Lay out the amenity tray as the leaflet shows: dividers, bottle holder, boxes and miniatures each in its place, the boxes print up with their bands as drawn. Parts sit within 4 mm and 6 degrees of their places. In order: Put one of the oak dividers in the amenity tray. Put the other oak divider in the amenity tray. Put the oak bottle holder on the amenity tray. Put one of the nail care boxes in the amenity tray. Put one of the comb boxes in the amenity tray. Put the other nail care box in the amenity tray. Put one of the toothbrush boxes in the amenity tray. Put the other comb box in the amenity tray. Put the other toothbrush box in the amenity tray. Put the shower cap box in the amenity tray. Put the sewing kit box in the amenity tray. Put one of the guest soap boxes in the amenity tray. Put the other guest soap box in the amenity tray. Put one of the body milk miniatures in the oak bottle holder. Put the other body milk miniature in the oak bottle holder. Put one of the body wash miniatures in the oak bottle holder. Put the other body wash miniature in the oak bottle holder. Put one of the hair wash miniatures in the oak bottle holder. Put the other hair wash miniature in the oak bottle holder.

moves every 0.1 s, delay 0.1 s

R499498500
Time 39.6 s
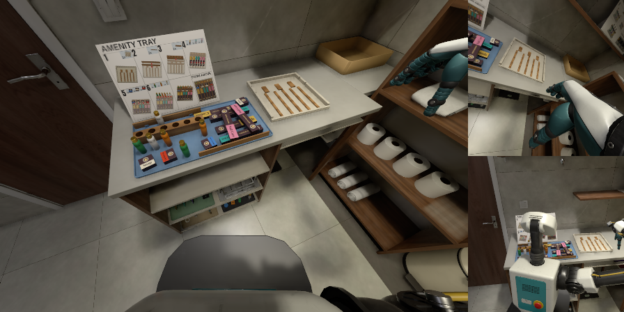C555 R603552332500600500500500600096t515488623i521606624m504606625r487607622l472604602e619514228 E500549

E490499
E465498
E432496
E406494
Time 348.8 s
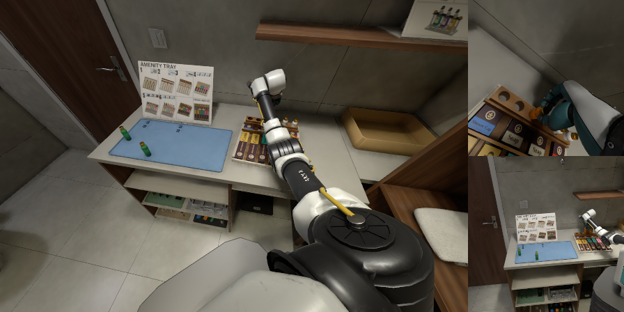C549 R548614429505600498524501597012t515532625i522560624m504559623r490540566l478539559e541588329 E468547

hold
hold
hold
R502503500499500503500
R504508501497500505500
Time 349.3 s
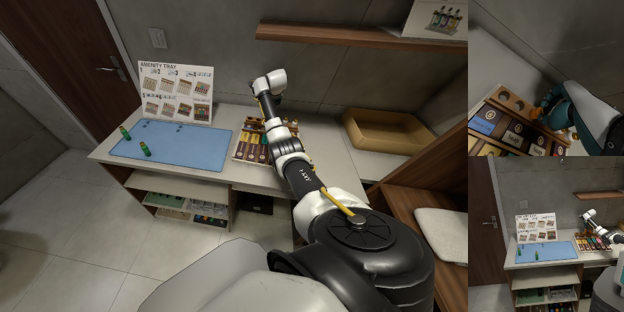C549 R548615429503600497524502597012t515532625i522560624m504559623r490540566l478539559e542587329 E468547

R505512501497500505500
R503513500
R501511499500500501500
R499506498
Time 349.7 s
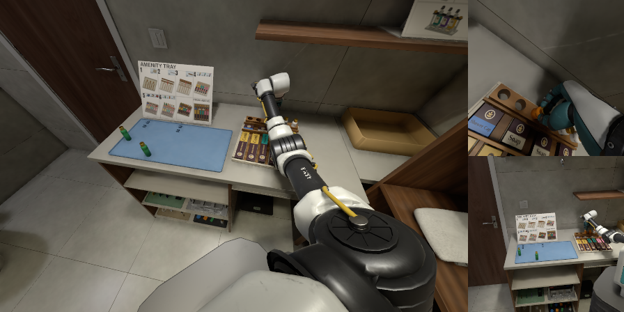C549 R549620430498600494524506597012t515532625i522560624m504559623r490540566l478539559e542586330 E468547

R499502498
R499501498
hold
hold
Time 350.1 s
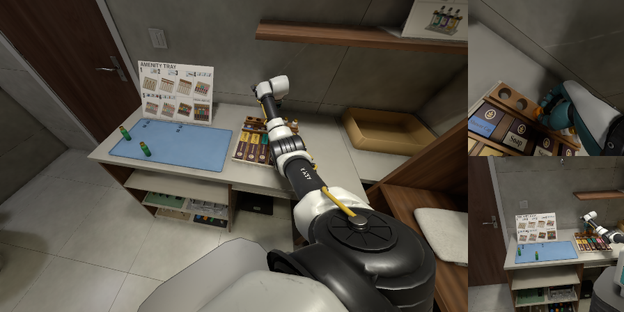C549 R549621430498600494524506597012t515532625i522560624m504559623r490540566l478539559e542586330 E468547

Rt499501499i500498499m500498499
Rt500501500i500499500m500499500
Rt500499500i500501500m500501500
Rt500498500i500504500m500504500
Rt500495499i500506500m500506500
Rt500492499i501509501m501510501
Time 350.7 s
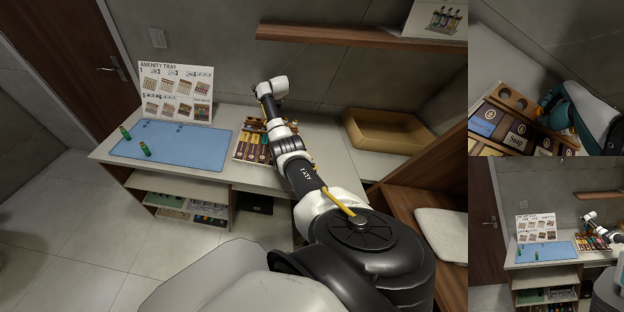C549 R549622430498600494524506597018t515529625i522563624m504562623r490540566l478539559e542587330 E468547

Rt500495499i501505501m502506502
Rt500498500i501502501
R500496498i501500500
R500489498
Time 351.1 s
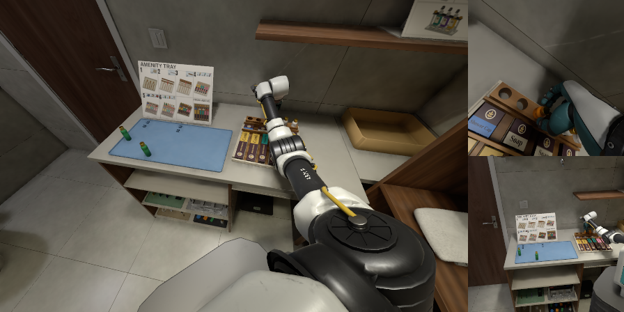C549 R549622430498600494524506597029t515525624i523568625m506568625r490540566l478539559e542587330 E468547

R500480498i501500500
R497468497500501500500m501500501
R491462496500502500500
R477468494502504500500
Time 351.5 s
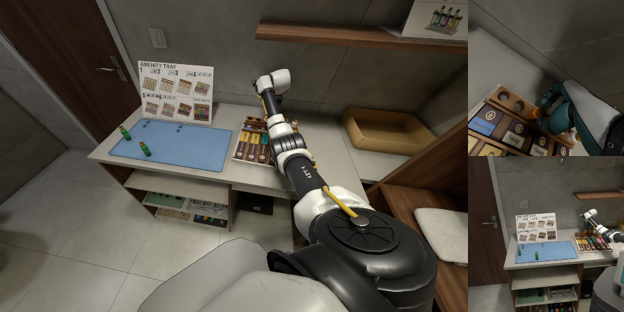C549 R548611430498600494525506597029t515525625i524568625m506568626r490540566l478539559e541584331 E468547

R463481491503506499500
R452493489503508498500
R450496489503509498500
R460498491502508499500
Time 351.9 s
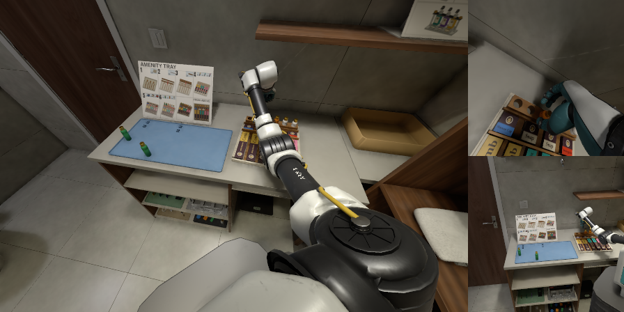C549 R531607427500600499535501594029t515525625i524568625m507568626r490540566l478539559e531587329 E468547

R474498494502505499500
R489498496501503500500
R496499497500501500500
hold
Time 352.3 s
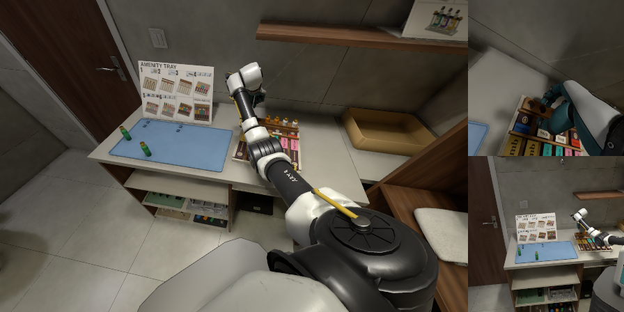C549 R525607425500600500540500592029t515525625i524568625m507568626r490540566l478539559e526588328 E468547

hold
hold
B501501503
B504503512
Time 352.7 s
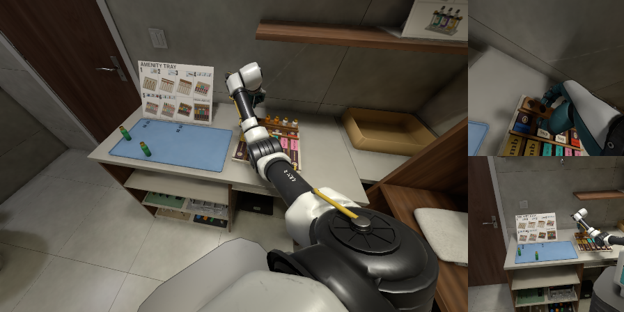C549 R524607425500600500540500592029t515525625i524568625m507568626r490540566l478539559e525588328 E468547

B507507525
B511511538
B515514548
B518517558
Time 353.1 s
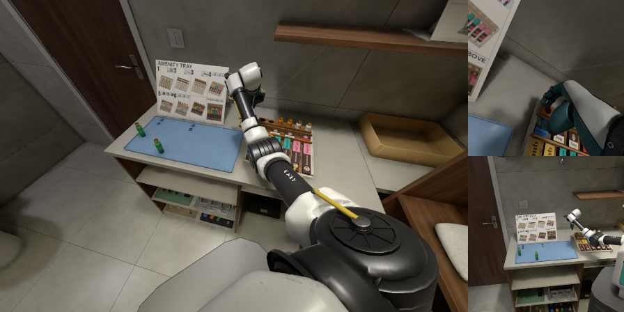C549 R524607425500600500540500592029t515525625i524568625m507568626r490540566l478539559e524588329 E468547

B519519566
B521520572
B521521574
R501497498 B521522575
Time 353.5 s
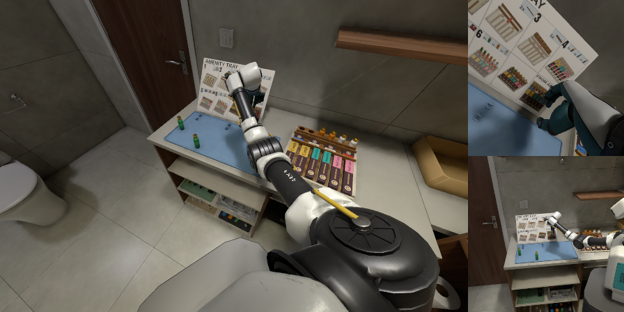C549 R524607425500600500540500592029t515525625i524568625m507568626r490540566l478539559e525588328 E468547

B521522574
B520520568
B519518563
B516515555
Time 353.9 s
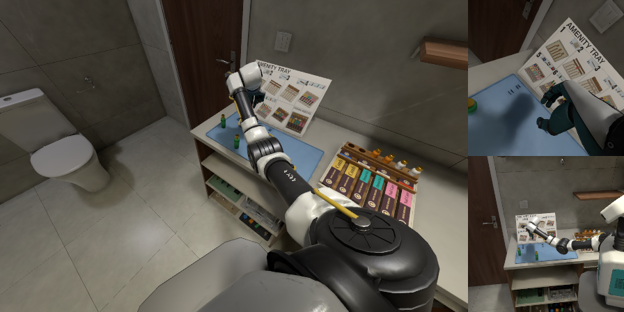C549 R525607425500600500540500592029t515525625i524568625m507568626r490540566l478539559e526588328 E468547

B513512544
B509509533
B506506520
hold
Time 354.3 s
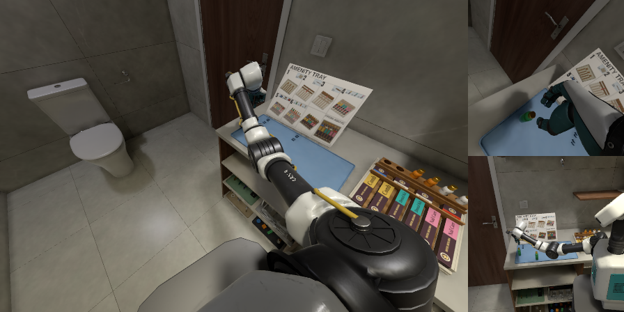C549 R525607425500600500540500592029t515525625i524568625m507568626r490540566l478539559e527588328 E468547

hold
R502498498i500501500m500501500 B500500500
R507498497
R510500497
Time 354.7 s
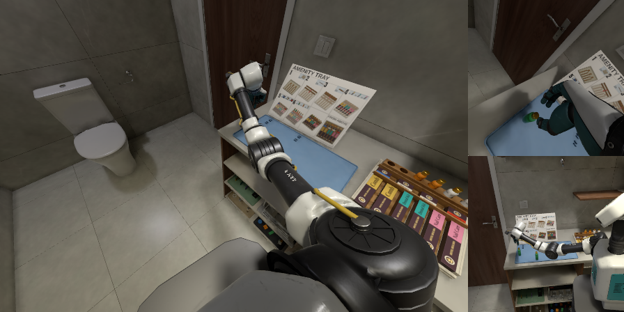C549 R526607425500600500540500592029t515525625i524569625m507569626r490540566l478539559e526588328 E468547

R509508497
R504517498
R500521498
R499519499
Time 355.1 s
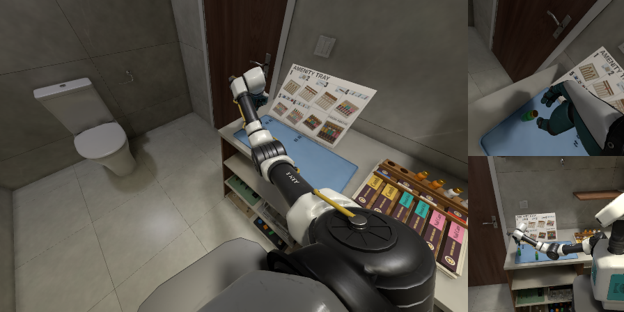C549 R528613425500600500540500592030t515525625i524569625m507569626r490540566l478539559e529591327 E468547

R499512498
R500505498
R500501498
hold
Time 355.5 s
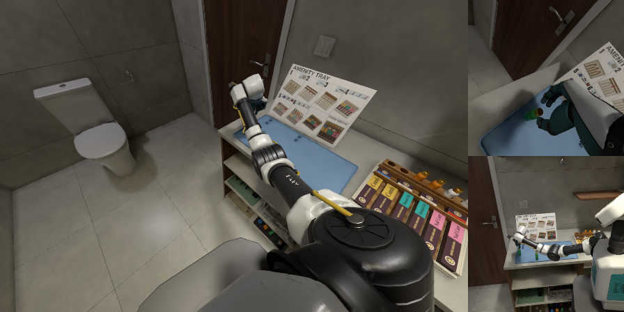C549 R528617425500600500540500592030t515525625i524569625m507569626r490540566l478539559e529593326 E468547

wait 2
R499498499
R498499500
R498507499
R499514499
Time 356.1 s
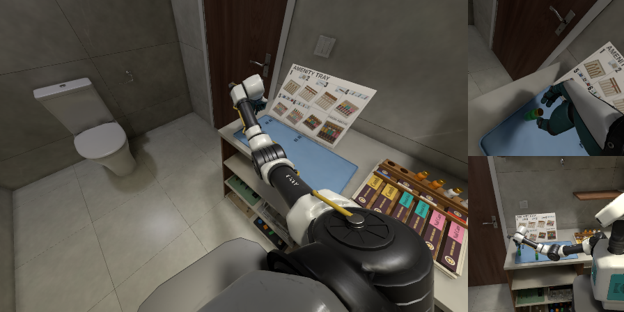C549 R528618425500600500540500592030t515525625i524569625m507569626r490540566l478539559e529593326 E468547

R499514498
R499507499
R499502498
R500500498
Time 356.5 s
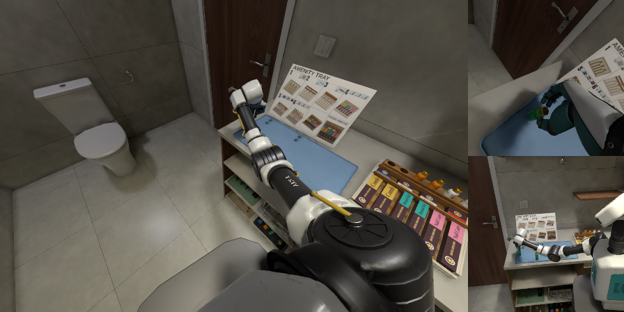C549 R528623425500600500540500592030t515525625i524569625m507569626r490540566l478539559e529595325 E468547

hold
hold
Rt501506500i498498500m499497500
Ri498497500m499495498
Rt501506500i499497500m499495498
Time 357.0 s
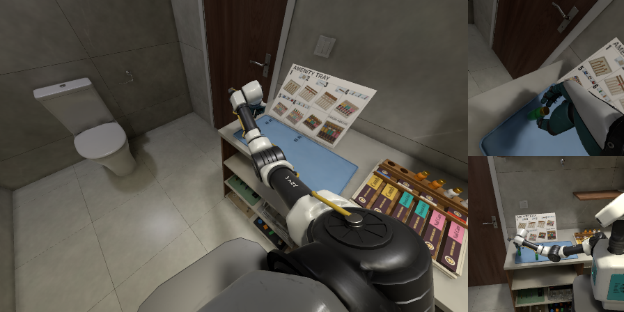C549 R528623425500600500540500592026t515527625i523568625m506568626r490540566l478539559e529595325 E468547

Rt501505500i500496500m499495498
Ri500496500m499496499
Ri500495499m499496499
Ri499495499m499496499
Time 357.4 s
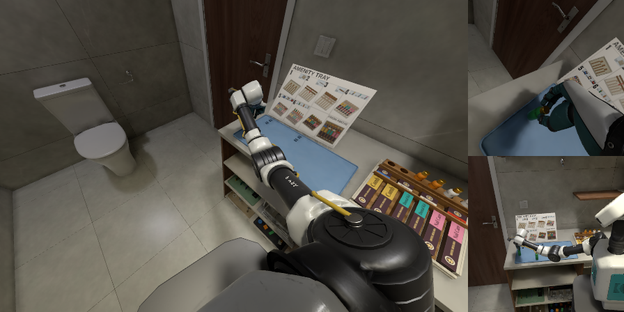C549 R528623425500600500540500592015t516533625i522564625m505562624r490540566l478539559e529595325 E468547

Rt499503499i499495498m499495498
Ri499495499m499495498
Ri500495498m500495498
Rt499506499
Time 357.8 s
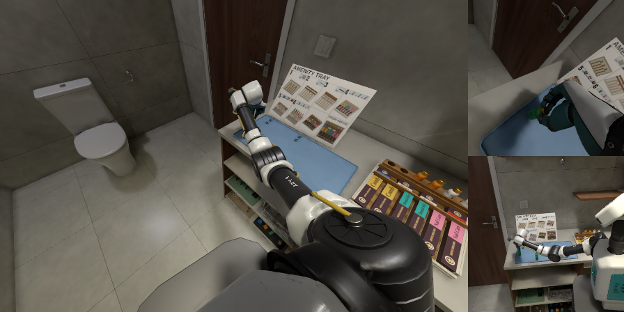C549 R528623425500600500540500592012t516532625i521560624m503559622r490540566l478539559e529595325 E468547

Rt499508498i500495498
Rt499510498i500497499
R500495498
R500489498
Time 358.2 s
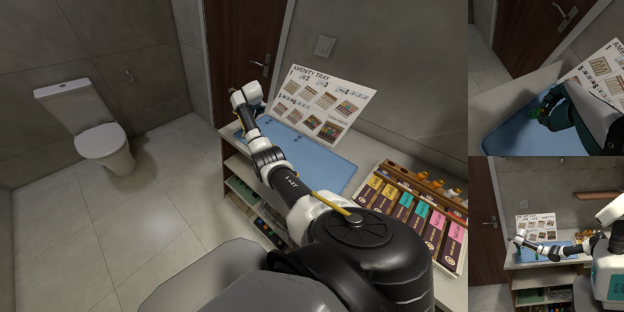C549 R528623425500600500540500592012t515532625i522558623m503559623r490540566l478539559e529595325 E468547

R500479498
R500467498
R505461494500497500500
R514462487500491500500
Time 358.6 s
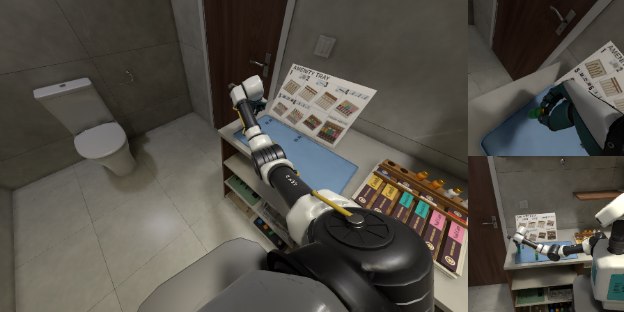C549 R528614425500600500539500592011t515532625i522559624m503559623r490540566l478539559e529592327 E468547

R520471481500488500500
R520483481500488500500
R514491486500491500500
R506496492
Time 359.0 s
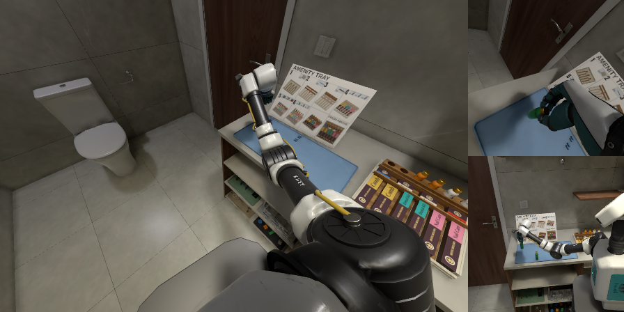C549 R535605419500600500525500597011t515532625i522559624m503559623r490540566l478539559e541595325 E468547

hold
hold
hold
B500500499
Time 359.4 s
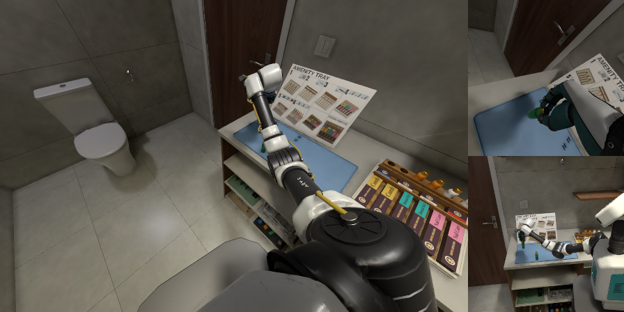C549 R536605418500600500523500597011t515532625i522559624m503559623r490540566l478539559e542595325 E468547

B498498493
B494495482
B490492469
R503497498500500501500 B486489456
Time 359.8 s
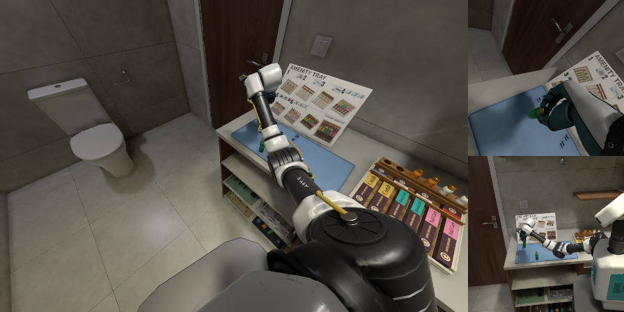C549 R536605418501600500523500597011t515532625i522559624m503559623r490540566l478539559e546595323 E468547

B482486446
B479484438
B478483431
B476482427
